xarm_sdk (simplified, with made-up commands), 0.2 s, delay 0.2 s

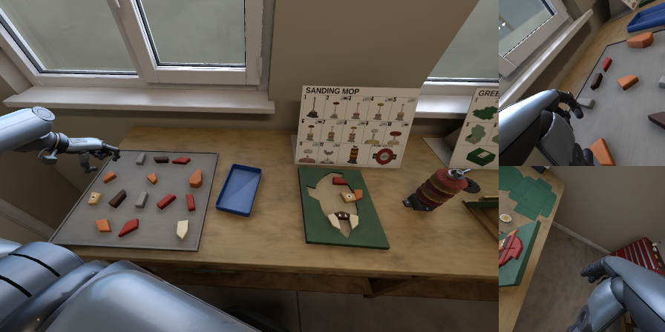R 488 -586 1220, -12 21 -97, -13 -97 -19, 96, tips 17 -13 122, 29 106 123, 6 107 125, -18 107 121. L 372 693 855, 0 0 -100, -97 26 0, 32, tips 17 -13 110, 27 -80 112, 6 -44 75, -13 -40 66. Base. Head 22 48. Camera 123 30 1380, 62 25 -74, 37 -93 0
right.set_servo_cartesian([488.0, -585.5, 1219.6, -168.6, 8.5, -5.9])
right.set_gripper_position(850)
right.move_thumb(16.9, -12.7, 121.9)
right.move_index(29.1, 106.0, 123.5)
right.move_middle(5.6, 107.0, 124.6)
right.move_ring(-18.0, 106.8, 121.1)
left.set_servo_cartesian([371.6, 693.4, 854.7, -179.8, 0.1, -105.1])
left.set_gripper_position(283)
left.move_thumb(17.1, -13.2, 109.9)
left.move_index(26.9, -79.6, 111.6)
left.move_middle(5.6, -43.8, 74.6)
left.move_ring(-13.1, -40.5, 66.5)
base.move(0.0, 0.0, 0.0)
head.move(22.0, 48.1)

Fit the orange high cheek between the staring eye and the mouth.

right.set_servo_cartesian([488.4, -585.8, 1219.3, -168.7, 8.5, -6.0])
right.move_thumb(16.8, -12.7, 121.9)
left.set_servo_cartesian([356.0, 696.6, 823.2, -180.1, -0.1, -105.5])
left.set_gripper_position(282)
left.move_thumb(17.1, -13.3, 109.5)
left.move_index(27.2, -79.9, 111.7)
left.move_middle(5.6, -43.7, 73.9)
left.move_ring(-13.3, -40.3, 65.9)
base.move(-0.1, 0.1, 0.0)
head.move(21.9, 48.0)
